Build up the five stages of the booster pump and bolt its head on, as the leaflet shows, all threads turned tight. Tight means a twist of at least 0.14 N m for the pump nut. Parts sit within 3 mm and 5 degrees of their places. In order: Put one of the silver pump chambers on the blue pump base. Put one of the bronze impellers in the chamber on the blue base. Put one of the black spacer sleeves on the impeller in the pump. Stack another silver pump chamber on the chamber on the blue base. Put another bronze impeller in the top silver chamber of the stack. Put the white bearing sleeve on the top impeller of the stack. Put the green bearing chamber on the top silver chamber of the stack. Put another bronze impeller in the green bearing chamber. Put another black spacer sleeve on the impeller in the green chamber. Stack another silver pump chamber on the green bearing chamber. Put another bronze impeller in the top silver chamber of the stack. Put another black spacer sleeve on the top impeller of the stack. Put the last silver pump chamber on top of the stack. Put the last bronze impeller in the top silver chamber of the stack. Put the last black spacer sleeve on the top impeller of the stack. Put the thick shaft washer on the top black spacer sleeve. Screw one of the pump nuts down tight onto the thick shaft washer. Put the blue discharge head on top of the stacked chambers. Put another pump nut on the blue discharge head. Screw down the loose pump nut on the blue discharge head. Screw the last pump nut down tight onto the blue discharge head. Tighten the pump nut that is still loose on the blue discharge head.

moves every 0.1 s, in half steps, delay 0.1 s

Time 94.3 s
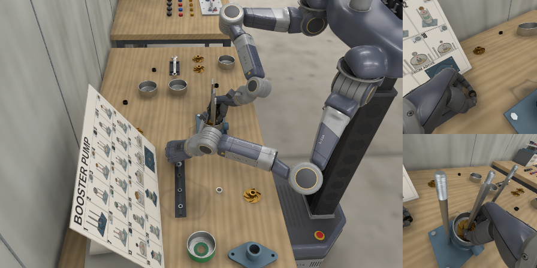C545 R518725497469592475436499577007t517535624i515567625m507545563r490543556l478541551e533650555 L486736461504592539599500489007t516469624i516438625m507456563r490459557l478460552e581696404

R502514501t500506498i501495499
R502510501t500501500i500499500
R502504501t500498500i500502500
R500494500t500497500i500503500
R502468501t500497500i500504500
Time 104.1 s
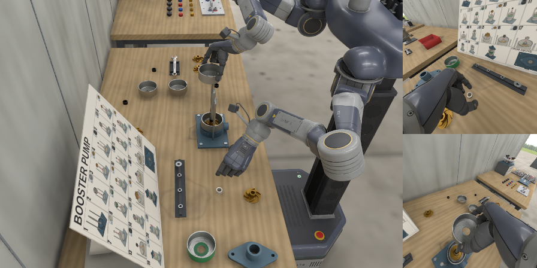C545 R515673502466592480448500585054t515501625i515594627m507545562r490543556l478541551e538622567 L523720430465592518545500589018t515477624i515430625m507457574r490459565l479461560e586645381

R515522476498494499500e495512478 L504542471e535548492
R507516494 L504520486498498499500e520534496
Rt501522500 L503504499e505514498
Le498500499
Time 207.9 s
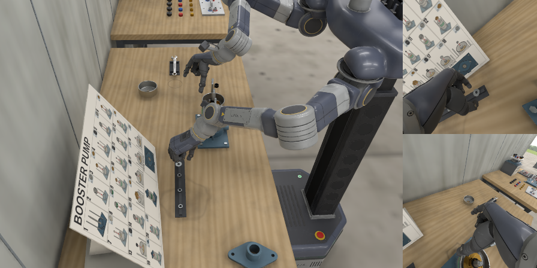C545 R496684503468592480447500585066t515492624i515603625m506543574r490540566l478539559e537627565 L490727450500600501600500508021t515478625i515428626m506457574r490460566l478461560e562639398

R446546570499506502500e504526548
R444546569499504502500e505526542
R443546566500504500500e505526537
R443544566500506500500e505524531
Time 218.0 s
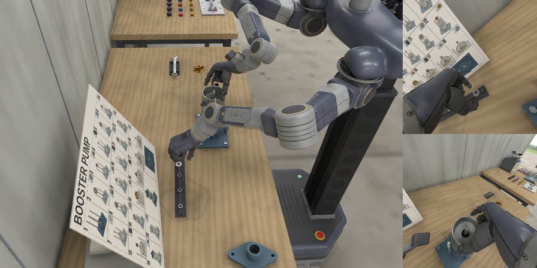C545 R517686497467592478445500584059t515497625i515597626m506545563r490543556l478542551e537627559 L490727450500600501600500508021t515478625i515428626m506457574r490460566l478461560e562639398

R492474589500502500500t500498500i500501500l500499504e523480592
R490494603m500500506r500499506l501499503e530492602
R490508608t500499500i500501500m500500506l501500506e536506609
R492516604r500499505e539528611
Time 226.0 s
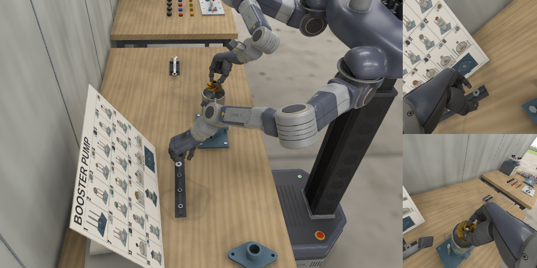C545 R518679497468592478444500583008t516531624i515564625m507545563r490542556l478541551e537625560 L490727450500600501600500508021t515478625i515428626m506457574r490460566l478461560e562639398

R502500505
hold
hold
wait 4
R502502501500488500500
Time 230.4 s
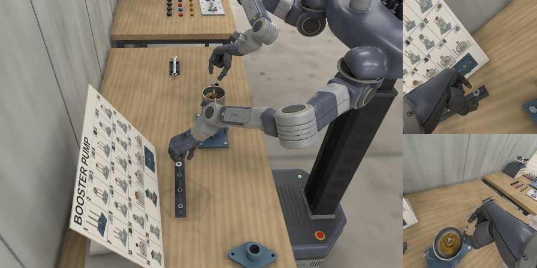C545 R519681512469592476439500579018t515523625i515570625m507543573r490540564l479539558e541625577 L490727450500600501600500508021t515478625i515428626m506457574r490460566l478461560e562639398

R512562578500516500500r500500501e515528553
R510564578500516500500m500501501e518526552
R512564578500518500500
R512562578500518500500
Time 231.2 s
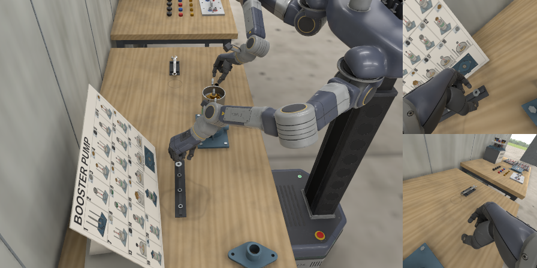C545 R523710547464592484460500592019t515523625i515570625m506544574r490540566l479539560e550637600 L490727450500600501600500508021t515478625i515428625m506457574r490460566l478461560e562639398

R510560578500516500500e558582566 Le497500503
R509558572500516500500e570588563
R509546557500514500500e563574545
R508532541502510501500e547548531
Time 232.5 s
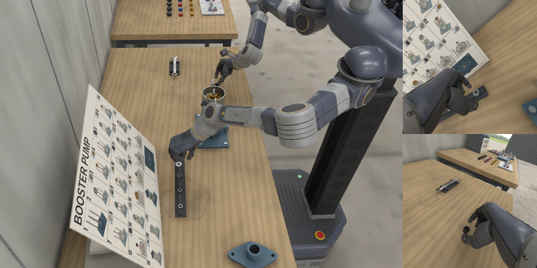C545 R526728569461592491477500597019t515523625i515570625m506544574r490540566l479539560e569659618 L490727450500600500600500508021t515478625i515428626m506457574r490460566l478461560e562639398

hold
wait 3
R498518508e512518503
R498534514t500505500i500496500e527538508
R499536513t500506500i500495500e530546507
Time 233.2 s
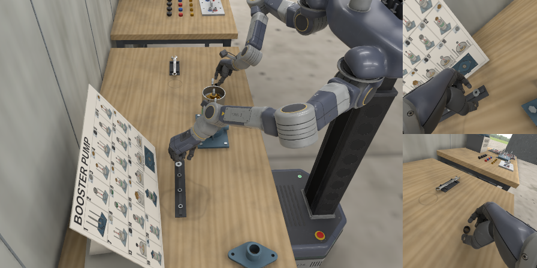C545 R525731570461592491477500597019t515523625i515570625m506544574r490540566l479539560e570660618 L490727450500600501600500508021t515478625i515428625m506457574r490460566l478461560e562639398

R502530505t500506500i500495500e526546501
R502518501500500500500t500506500i500495500e515528500
Rt500505500i500495500
Rt499505500i500495500
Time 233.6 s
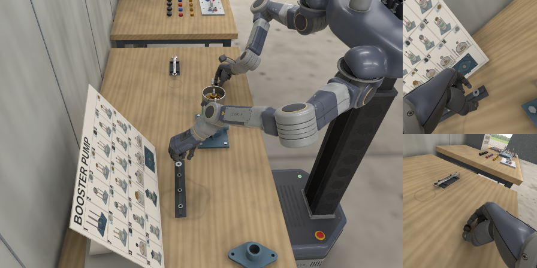C545 R525736571462592491477500597010t515530625i515565626m506544574r490540566l479539560e575669619 L490727450500600500600500508021t515478625i515428626m506457574r490460566l478461560e562639398

Rt500503499i500497499
Rt500507498i501493498m500500498r500500499l500500499
Rt500509497i501492497m500500497r500500497l501500497
Rt500505498i500495498
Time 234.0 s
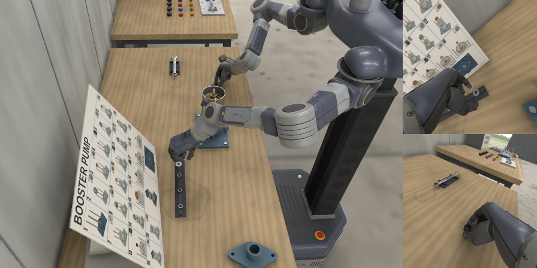C545 R525736571462592491477500597007t515531625i515563626m506544574r490540566l478539559e575669619 L490727450500600500600500508021t515478625i515428625m506457574r490460566l478461560e562639398

Rm500500497r500500497
R501484498i501495499m500500497r500500497l500500498e506506501
R501456494m500500497l500500498e514514502
R499434478500498500500
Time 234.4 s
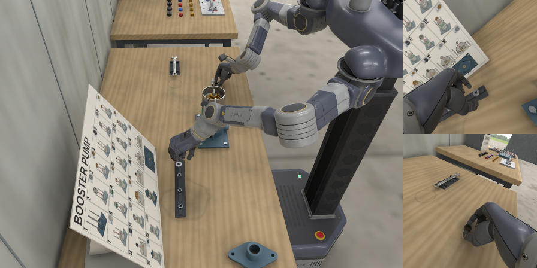C545 R525734571462592491477500597007t515531624i515563625m506544570r490540562l479539556e576669619 L490727450500600500600500508021t515478625i515428625m506457574r490460566l478461560e562639398

R497426454500492500500m500500498r500501498l500501498
R495426434500490500500t501507498i500494498m500500498e434484467
R493430424500490500500t501508498i501493498m500500497r500501498e419482452
R493432420500488500500t501509498i501492498m500500497r500501498l500501498e419482443
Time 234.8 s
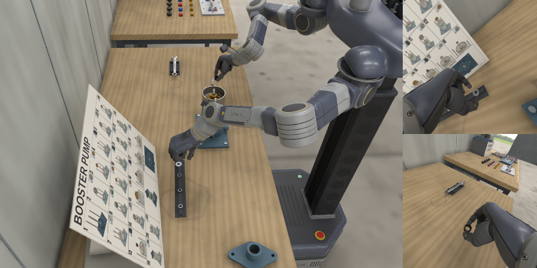C545 R524718560462592489472500596007t515531624i515563625m506544567r490541560l479540554e569669615 L490727450500600500600500508021t515478625i515428625m506457574r490460566l478461560e562639399

R495434421500488500500t501510498i501491498m500500497r500501498e415450436
R494434422500488500500t501511497i501489497r500501498l500501498e416412435
R492432421500488500500m500501498e428404427
R493432420500488500500r499501498e443410427 Le499500502
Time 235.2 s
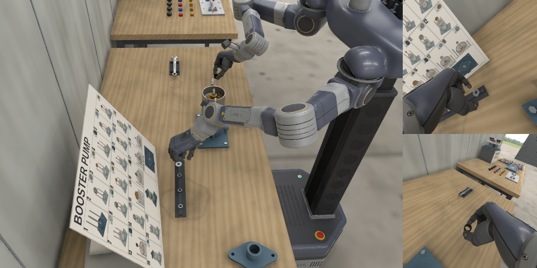C545 R522703543464592486463500593006t515532624i515563626m506544564r490542557l478541552e551658602 L490727450500600500600500508021t515478625i515428626m506457574r490460566l478461560e562639399

R494434422500488500500t501509498i501490497e458414428
R494434422500488500500i502489496l500500499e470418431
R493432424498488499500t501506499i501493498e485404433 Le503508499
R495438421498488499500t501506498i501495498m500499501r500500501l501500500e496402432
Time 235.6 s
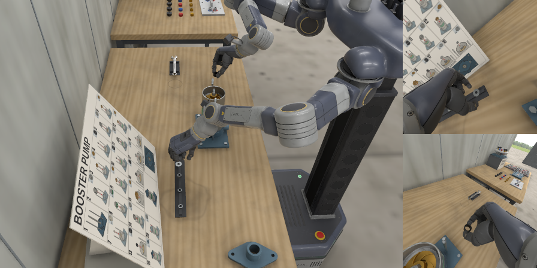C545 R521690527465592483456500590007t515532624i515563625m506545563r490542556l478542551e541639585 L490727450500600500600500508021t515478625i515428625m506457574r490460566l478461560e562638399

R493444415499488502500t501508498i501494499l501500501e496432428
R492458413499490502500t501507498i501495499e490470427
R491478414500490500500t501507498i501493498e487494428
R494502431500490500500t501508498i501491498e489506442
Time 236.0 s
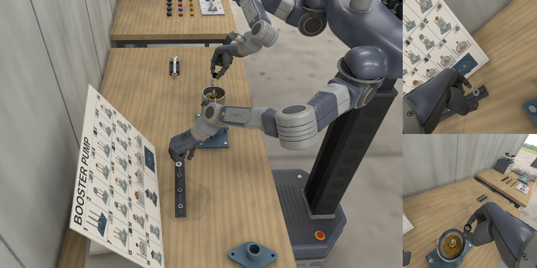C545 R519678505467592480448500585007t515532624i515563626m506544564r490542557l478542552e539623569 L490727450500600500600500508021t515478625i515428625m506457574r490460566l478461560e562639398

R497520459500492500500t501509497i501490497m500501499r500501499
R499520482t501508498i501492498l500500499
R502510496497498501500t501505499i501495499m500501500
Rm500499502r500499501l500499501
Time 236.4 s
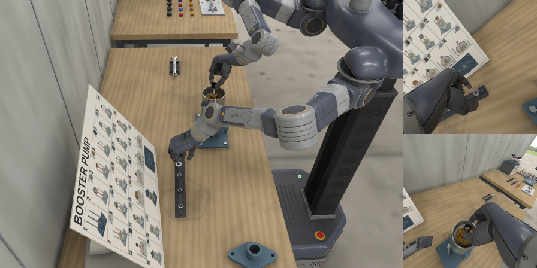C545 R518681497468592479444500583007t515532624i515563625m506545563r490543556l478542551e537625559 L490727450500600501600500508021t515478625i515428626m506457574r490460566l478461560e562639398

Rm500499503r500499502
Rl501499502
hold
hold
R502500505
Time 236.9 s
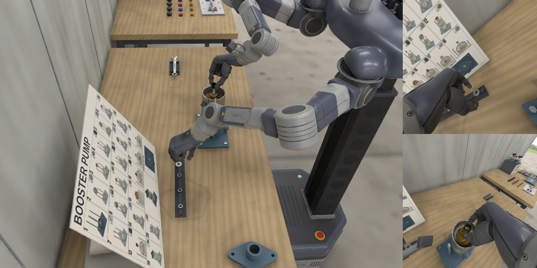C545 R518681497468592478444500583007t516532624i516563626m507544566r490542558l479540553e537626560 L490727450500600501600500508021t515478625i515428626m506457574r490460566l478461560e562639398

hold
hold
hold
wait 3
R504506502 L491516500
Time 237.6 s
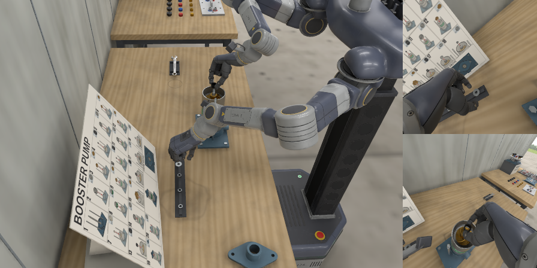C545 R518681497468592478444500583007t516532624i516563626m507544566r490542558l479540553e537626560 L490727450500600501600500508021t515478625i515428625m506457574r490460566l478461560e562639398

R504514500 L482532501t500495500i500505500
R503520499 L486536502
R502522501 L495530502t500495500i500506500
R504520502 L502516501499500502500t500495500i500506500
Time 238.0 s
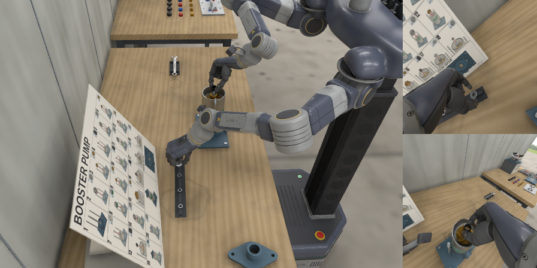C545 R518685497468592478444500583007t516532624i516563626m507544566r490542558l479540553e537627560 L487733450501600501600499508015t515474625i515432626m506457574r490460566l478461560e560644400

R504520502 L504504502t499495500i500506500
R504520502 Li500506500e496498505
R501518503 Lt500499499i500503499
R501512503 Lt501495498i501506498l501500499
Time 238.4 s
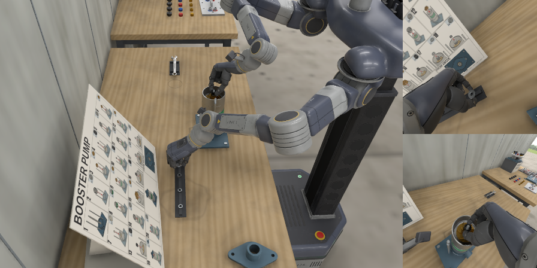C545 R518689497468592478444500583007t516532624i516563626m507544566r490542558l479540553e536630559 L487735450500600500600500508009t515471625i515436626m506457574r490460566l478461560e560646400

Lt502490497i502510497m500500497r500500497l501500497
Lt502488497i502511497
Ri500493498m500500501r500500501 Lt501488497m500500497r500500497
Rt500505499i500495499r500500501 Lm500500497r500500497l501499498
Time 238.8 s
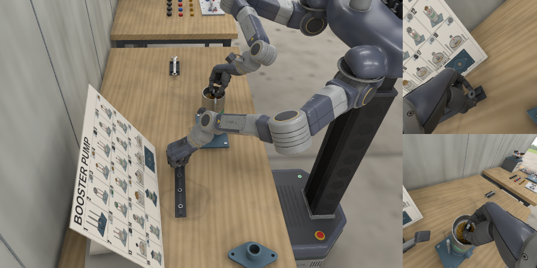C545 R518690497468592478444500583007t516532624i516563626m507544566r490542558l479540553e536631559 L487735450500600500600500508008t516470624i516437625m506457571r490460563l479461557e560645400

R502498501t500502500i500498500m500501500r500500499 Lm500500497l501499498
Rt500499500i500501500m500500499r500500499 Lm500500497r500500497l501499498
R502498501t500498500i500502500 Lm500500497r500500497l500500498
R502492501t500496500i500504500
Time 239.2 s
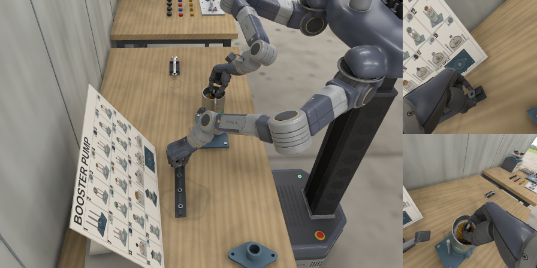C545 R518690497468592478444500583009t516530625i515564626m507544566r490542558l479540553e536631559 L487735450500600500600500508008t516470624i516437625m506457568r490460560l479460555e560645400

R501466503t500496500i500505500e506478505 Lm500500497r500499497l500500498
R503440508500498500500t500494500i500505500m500499503r500500502l500500502e511464514 L501494503
R506436529505488498500m500498504l500500503e516462542 L503470503
R510446555508478497500i500501500m500500506r500497504e523464574 L507442510m500499498r499499499l500499499
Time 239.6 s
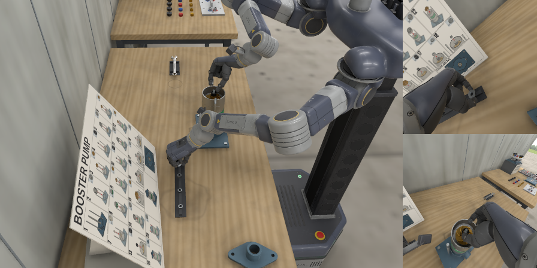C545 R518681498469592478442500582016t516525625i515570626m507543567r490542559l478540554e537626560 L487734450500600500600500508008t516470624i516437625m506456565r490459557l479460552e560645400

R509456575511470496500m500501506r500498504l500500503e530474598 L519426526
R510464584511466494500m500500502e533498610 L529420542
R511472586511466494500m500500502r500500502e531534614 L534420551m500499499r500498499l500499499
R511480586511466494500m500500502r500500502l500500501e537554610 L536424556
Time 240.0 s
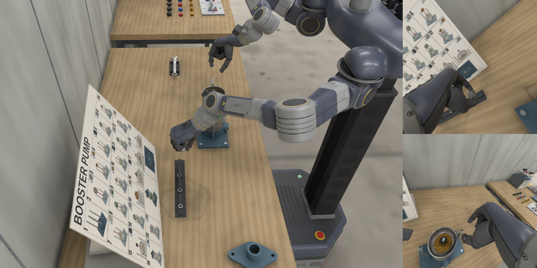C545 R520672514477595479425496566018t516523625i515570626m507543572r490540564l478540557e543621580 L491718456499600500600501508009t516470624i516437625m506455563r490459557l478459552e561635400

R509490586513466495500e551554609 L537426559
R511496586512466497500t500505500i500494500r500500502l501499502e566556605 L539426560e495468520
R513504587512466497500t500506500e581556601 L539424558e492494512
R513510587513466495500i500494500 L540424556e490498513
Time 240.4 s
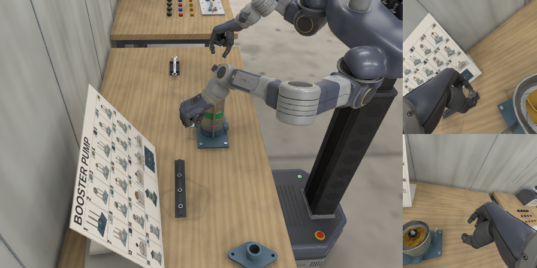C545 R522671534485597483410494544015t516525625i515568626m507543574r490540566l479540559e554633605 L499701469499600500600501508009t516470624i516437625m506455563r490457556l478458551e561626404

R513510587513466495500t500503499i500495499 L538426555e484502519
R513510587513466495500t500507498i501492498m500500498r500501498l500500499 L538426557e481498527
R512512589513464495500t499502500i500499500m499500500r500501500l500499500 L539430558e476502533
R510512588511464494500l500499500 L541434559e475494539
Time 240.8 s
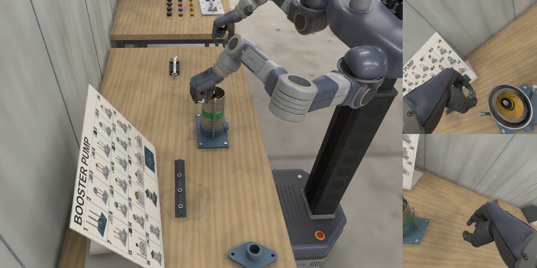C545 R525673553493599489402495518004t516532624i516560625m507543573r490540565l479539559e578645623 L507685482499600500600501508009t516470624i516437625m506455563r490457556l478458551e558625407

R511512586511466494500r500500501l500500501 L543456564e475484550
R512510583513466495500t500499500 L541480563e470498556
R512508569512472497500 L531506543e471526539
R509506553510478498500 L519522522e479530521
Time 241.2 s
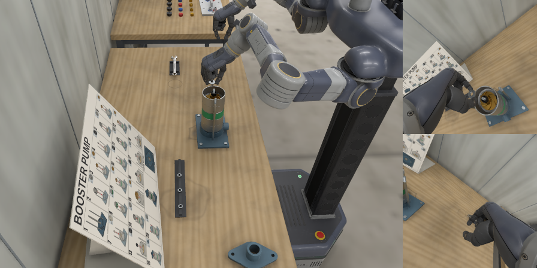C545 R527676573499600497400498493007t515531624i516562626m506543574r490540566l479539560e601656629 L516677496499600500600501508009t516470624i516437625m506455563r490457556l478458551e552624417

R503504526505488498500 L508518506
R502500505503496499500 L503506499
hold
hold
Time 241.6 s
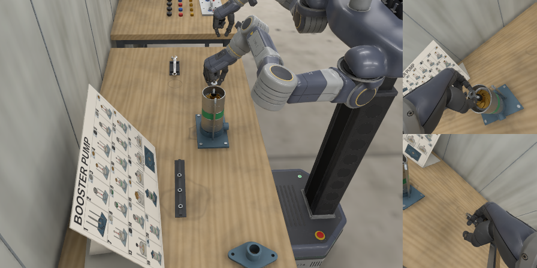C545 R528677578500600500401500485007t515531624i516562626m506543574r490540566l479539560e607660629 L517680497500600500600500508009t516470624i516437625m506455563r490457556l478458551e550627420

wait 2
R504500495 L502498496
L503498495
R502498496
hold
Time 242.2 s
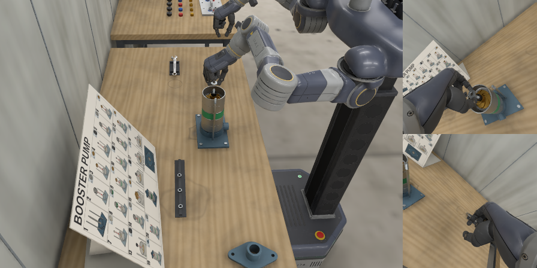C545 R528677578500600500401500485007t515531624i516562626m506543574r490540566l479539560e607660629 L517680497500600500600500508009t516470624i516437625m506455563r490457556l478458551e550627420

hold
hold
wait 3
L502510496
L503520497
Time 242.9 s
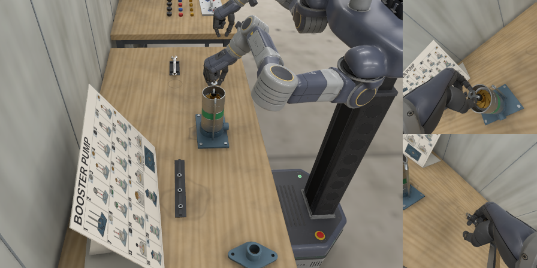C545 R528677578500600500401500485007t515531624i516562626m506543574r490540566l479539560e607659629 L517680497500600500600500508009t516470624i516437625m506455563r490457556l478458551e550627420

L503522497t502489497
L503518497
L503514497
L503508497
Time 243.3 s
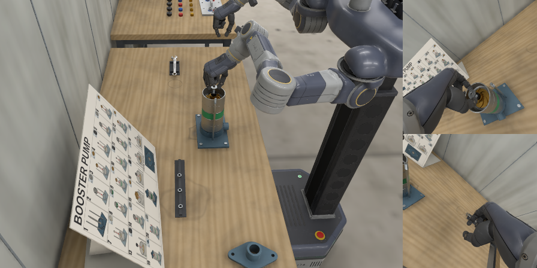C545 R528677578500600500401500485007t515531624i516562626m506543574r490540566l479539560e607659629 L517684497500600500600500508009t516470624i516437625m506455563r490457556l478458551e549630420

L501506498
L501506498
hold
hold
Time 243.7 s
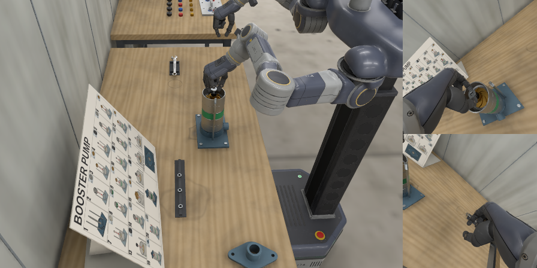C545 R528677578500600500401500485007t515531624i516562626m506543574r490540566l479539560e607659629 L517686497500600500600500508009t517470624i516437625m506455563r490457556l478458551e549631420

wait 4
L503504497
L503508497
L503510499
L501510498
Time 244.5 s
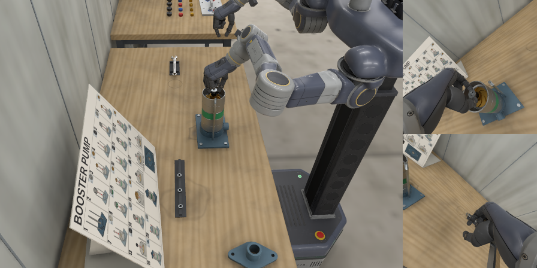C545 R528677578500600500401500485007t515531624i516562626m506543574r490540566l479539560e607659629 L517687497500600500600500508009t517470624i516437625m506455563r490457556l478458551e549632420

hold
L503500499500500500500
hold
hold
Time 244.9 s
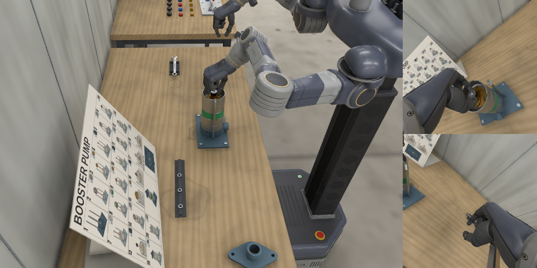C545 R528677578500600500401500485007t515531624i516562626m506543574r490540566l479539560e607659629 L517689497500600500600500508009t517470624i516437625m506455563r490457556l478458551e549632420

hold
Rt500499500i499503500 L502500496
Rt500490502i499513502
Rt500478503i499526502 Lt499489497i501511496
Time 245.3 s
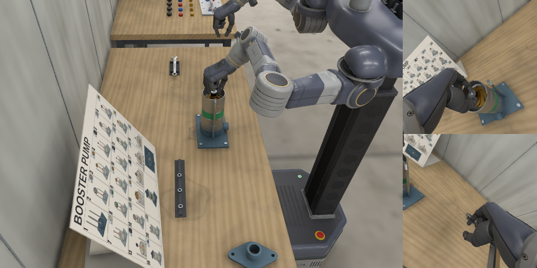C545 R528677578500600500401500485008t515530624i515563626m506543574r490540566l479539560e607659629 L517689497500600500600500508009t517470624i516437625m506455563r490457556l478458551e549632420

Rt500465500i499530500
Rt501470498i500525498
Rt501479497i501517497
Rt500488497i501512497
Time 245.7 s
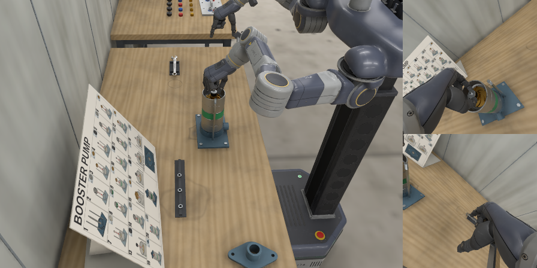C545 R528677578500600500401500485059t515496625i514597626m506543574r490540566l479539560e607659629 L517689497500600500600500508009t515470624i515437625m506455563r490457556l478458551e549633420

hold
hold
hold
hold
L503496499t501495499i501506499
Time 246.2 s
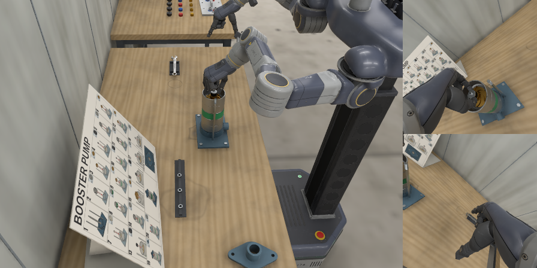C545 R528677578500600500401500485072t515488623i515605624m506543574r490540566l479539560e607659629 L517689497500600500600500508009t515470624i515437625m506455563r490457556l478458551e549633420

Lt500499500i500501500
L501496498t500502500i500499500
L501492498t500503500i500498500
L503476497t500504500i500496500e504484500
